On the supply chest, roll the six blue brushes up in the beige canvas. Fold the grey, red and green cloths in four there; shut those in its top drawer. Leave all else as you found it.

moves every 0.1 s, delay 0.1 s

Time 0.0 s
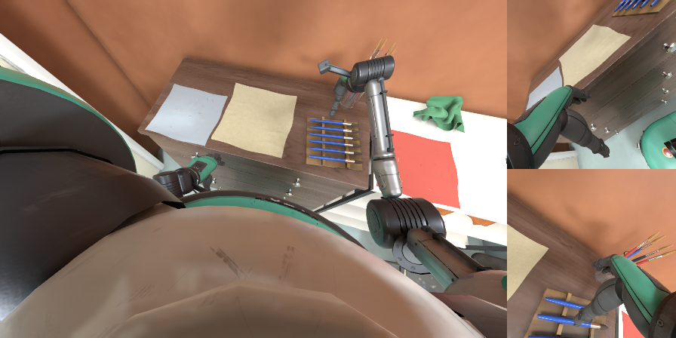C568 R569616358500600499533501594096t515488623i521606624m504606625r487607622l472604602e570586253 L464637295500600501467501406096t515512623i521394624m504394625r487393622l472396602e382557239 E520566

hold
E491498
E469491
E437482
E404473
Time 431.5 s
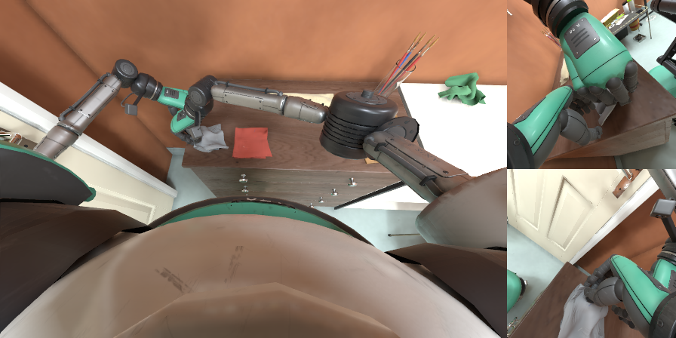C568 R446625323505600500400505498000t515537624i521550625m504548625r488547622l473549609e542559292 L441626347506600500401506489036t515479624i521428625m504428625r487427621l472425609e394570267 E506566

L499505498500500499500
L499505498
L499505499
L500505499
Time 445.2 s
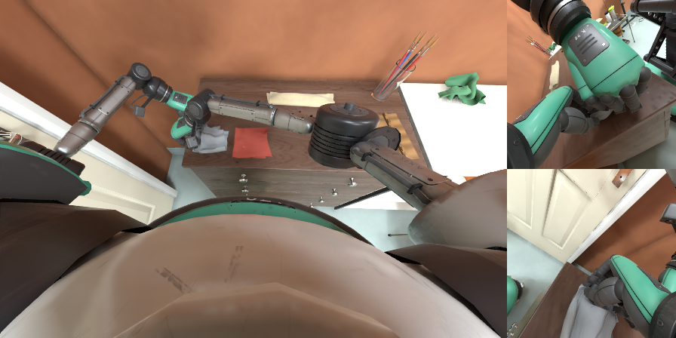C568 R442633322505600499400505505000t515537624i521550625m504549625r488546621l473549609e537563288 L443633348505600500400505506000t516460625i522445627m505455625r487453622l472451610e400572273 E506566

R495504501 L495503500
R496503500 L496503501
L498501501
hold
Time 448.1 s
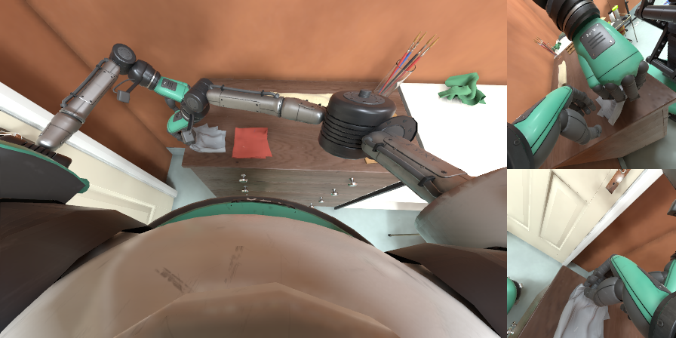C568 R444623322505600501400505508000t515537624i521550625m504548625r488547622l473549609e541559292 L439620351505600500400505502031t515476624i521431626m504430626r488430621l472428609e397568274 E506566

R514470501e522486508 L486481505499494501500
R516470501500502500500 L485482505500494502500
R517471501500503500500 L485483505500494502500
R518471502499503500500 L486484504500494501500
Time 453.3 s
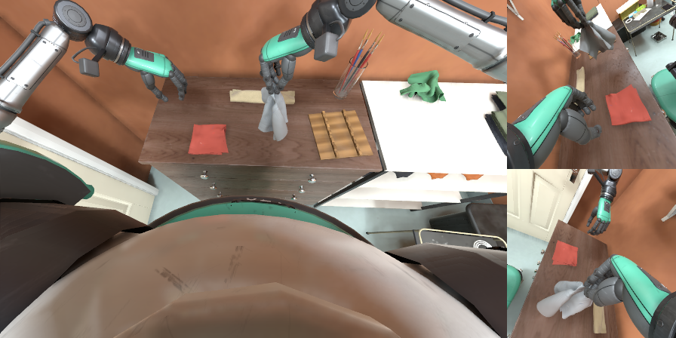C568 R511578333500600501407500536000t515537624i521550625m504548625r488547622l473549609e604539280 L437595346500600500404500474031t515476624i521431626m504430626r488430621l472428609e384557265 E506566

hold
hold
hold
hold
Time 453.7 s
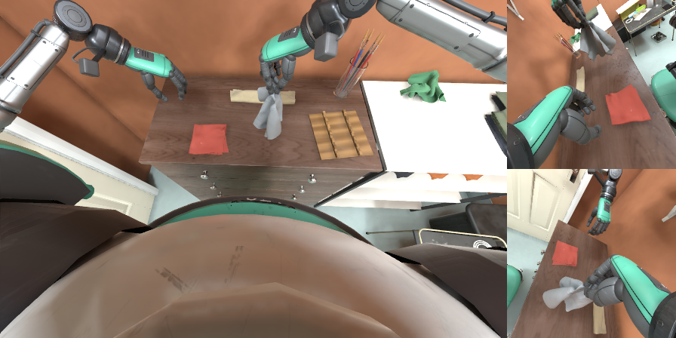C568 R511578333500600501407500536000t515537624i521550625m504548625r488547622l473549609e604539280 L437595346500600500404500474031t515476624i521431626m504430626r488430621l472428609e384557265 E506566

hold
hold
hold
hold
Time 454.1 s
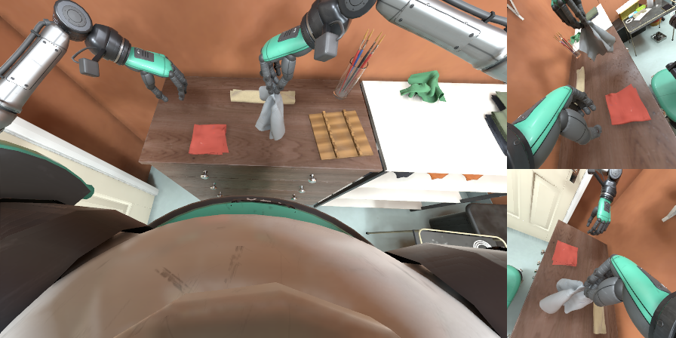C568 R511578333500600501407500536000t515537624i521550625m504548625r488547622l473549609e604539280 L437595346500600500404500474031t515476624i521431626m504430626r488430621l472428609e384557265 E506566

hold
hold
hold
hold
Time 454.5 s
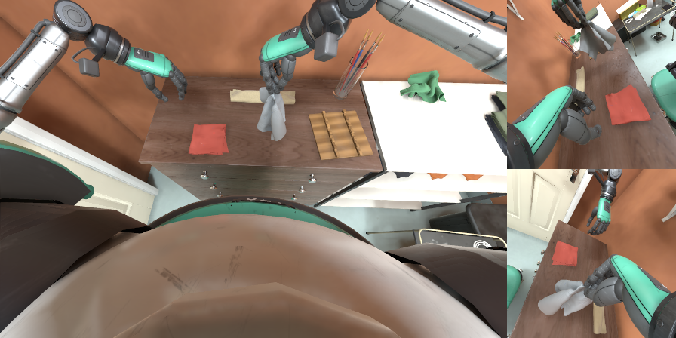C568 R511578333500600501407500536000t515537624i521550625m504548625r488547622l473549609e604539280 L437595346500600500404500474031t515476624i521431626m504430626r488430621l472428609e384557265 E506566

hold
hold
hold
hold
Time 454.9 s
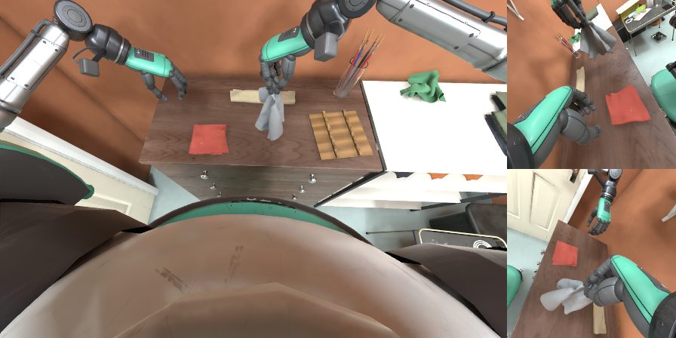C568 R511578333500600501407500536000t515537624i521550625m504548625r488547622l473549609e604539280 L437595346500600500404500474031t515476624i521431626m504430626r488430621l472428609e384557265 E506566

hold
hold
hold
hold
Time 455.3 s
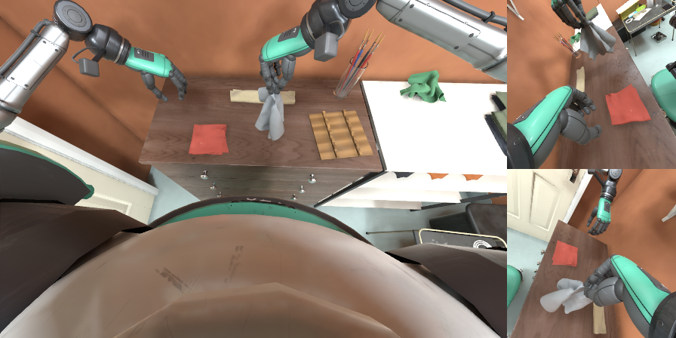C568 R511578333500600501407500536000t515537624i521550625m504548625r488547622l473549609e604539280 L437595346500600500404500474031t515476624i521431626m504430626r488430621l472428609e384557265 E506566

hold
hold
hold
hold
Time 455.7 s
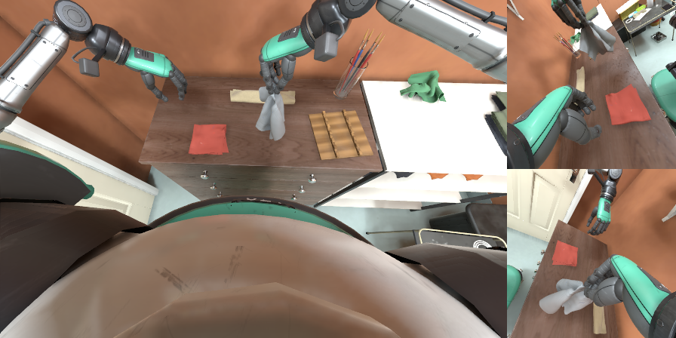C568 R511578333500600501407500536000t515537624i521550625m504548625r488547622l473549609e604539280 L437595346500600500404500474031t515476624i521431626m504430626r488430621l472428609e384557265 E506566

hold
hold
hold
hold
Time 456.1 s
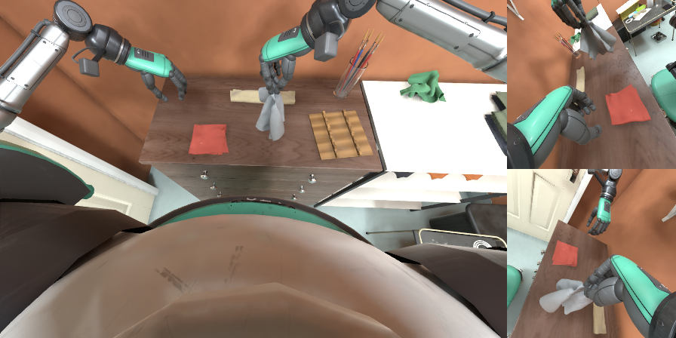C568 R511578333500600501407500536000t515537624i521550625m504548625r488547622l473549609e604539280 L437595346500600500404500474031t515476624i521431626m504430626r488430621l472428609e384557265 E506566

hold
hold
hold
hold
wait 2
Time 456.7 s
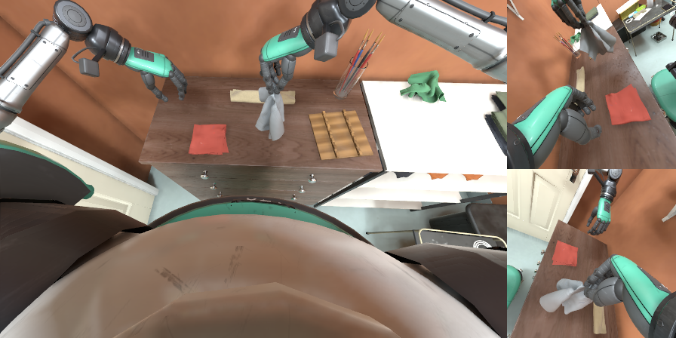C568 R511578333500600501407500536000t515537624i521550625m504548625r488547622l473549609e604539280 L437595346500600500404500474031t515476624i521431626m504430626r488430621l472428609e384557265 E506566

hold
hold
L502500499499498498500t500505500i500495500m500495500r500495500l500495500
L504501499498496497500t500507500i500493500m500493500r500493500l500493500
L505502498497495496500
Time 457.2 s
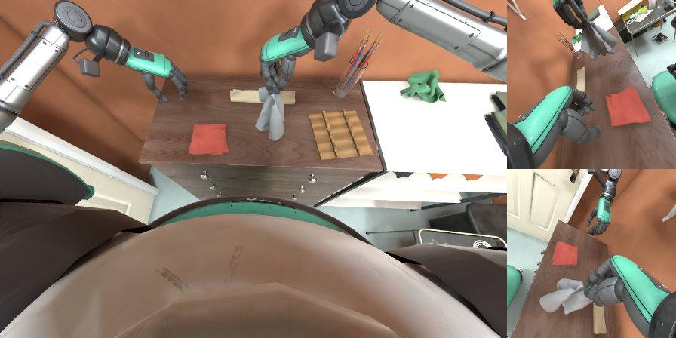C568 R511578333500600501407500536000t515537624i521550625m504548625r488547622l473549609e604539280 L438595345502600499404502471039t515480624i521426626m504426626r488426621l472424609e384557265 E506566

L506502498496494494500t500503500
L507502498496493493500
L508503498495493493500
L509503497494492492500
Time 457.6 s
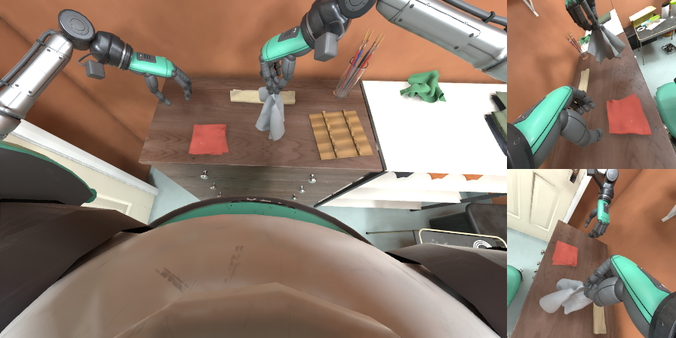C568 R511578333500600501407500536000t515537624i521550625m504548625r488547622l473549609e604539280 L440596345511599494408508462044t515483624i521424626m504423626r488423621l472421609e384558263 E506566

L509504497494491492500
L509504497494491492500
L509504496494491491500
L509503496495490491500
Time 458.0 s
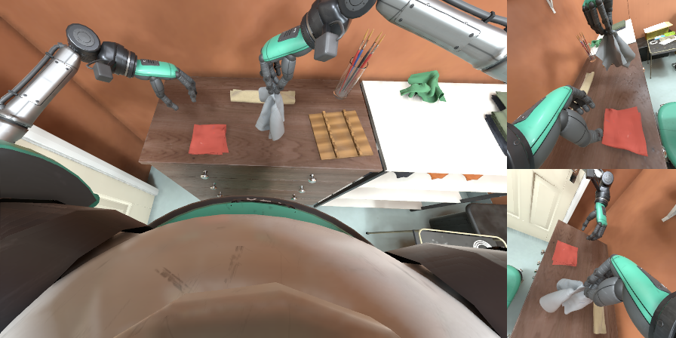C568 R511578333500600501407500536000t515537624i521550625m504548625r488547622l473549609e604539280 L445598343524596487415515450044t515483624i521424626m504423626r488423621l472421609e384560261 E506566

L509503497495490492500
L509504497494491492500
L510504497494491491500
L510504496494491491500
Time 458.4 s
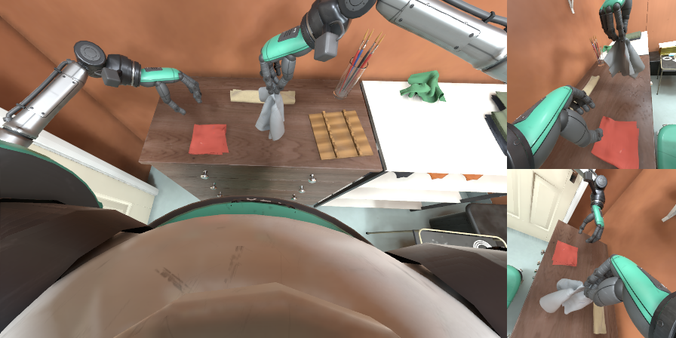C568 R511578333500600501407500536000t515537624i521550625m504548625r488547622l473549609e604539280 L450600342539591484425520437044t515483624i521424626m504423626r488423621l472421609e384562258 E506566

L510504496494491491500
L509505496494491492500
L509505496494491492500
L509504496494491491500
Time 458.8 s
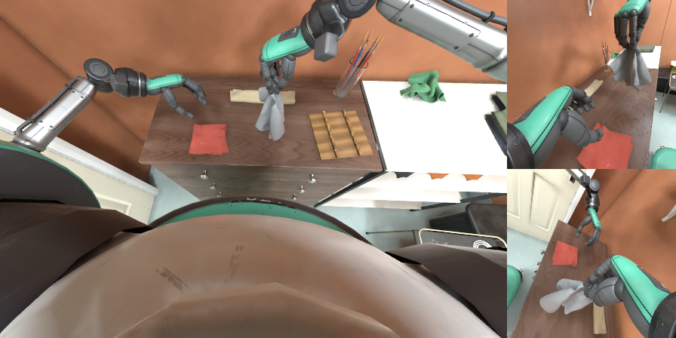C568 R511578333500600501407500536000t515537624i521550625m504548625r488547622l473549609e604539280 L454601340552583482438523425044t515483624i521424626m504423626r488423621l472421609e385565254 E506566

L510504496494490491500
L510504496494490492500
L509504496494491492500
L509504496494491491500
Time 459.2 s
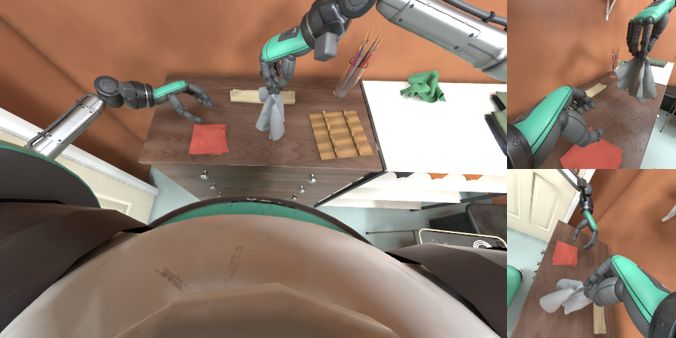C568 R511578333500600501407500536000t515537624i521550625m504548625r488547622l473549609e604539280 L459603338565574484452523415044t515483624i521424626m504423626r488423621l472421609e385568249 E506566

L510505496494491491500
L510505496494491492500
L510505496495491492500e502504490
L510505495495490491500
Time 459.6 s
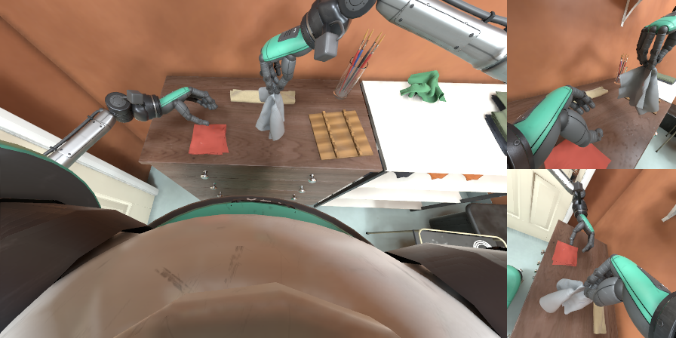C568 R511578333500600501407500536000t515537624i521550625m504548625r488547622l473549609e604539280 L464605337576563487468521408044t515483624i521424626m504423626r488423621l472421609e387571244 E506566

L510504495494490491500
L510504496494491492500
L510505496494491492500
L510505495494491491500
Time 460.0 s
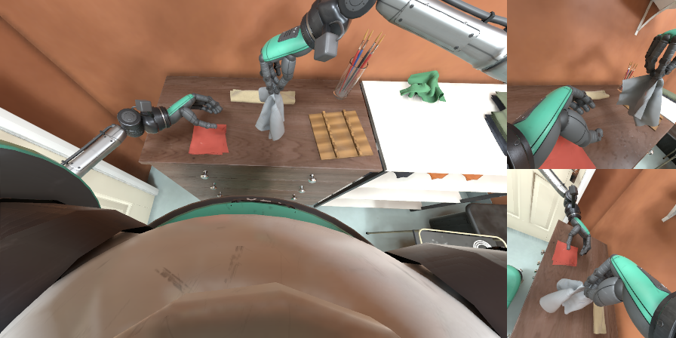C568 R511578333500600501407500536000t515537624i521550625m504548625r488547622l473549609e604539280 L468607336585552494484516403044t515483624i521424626m504423626r488423621l472421609e388573240 E506566

L510504495494491491500
L510504496495491492500
L509504496495492493500
L508503496495493494500
